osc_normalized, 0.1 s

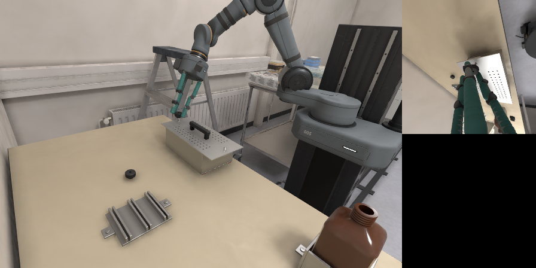R 446 -388 119, 49 12 -87, -84 -22 -50, 35. Base. Camera 876 233 409, -60 -66 -45, -76 64 7

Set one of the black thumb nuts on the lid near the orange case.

[0.002, 0.000, -0.015, 0.000, 0.000, 0.000, 0.50, 0.000, 0.000, 0.000]
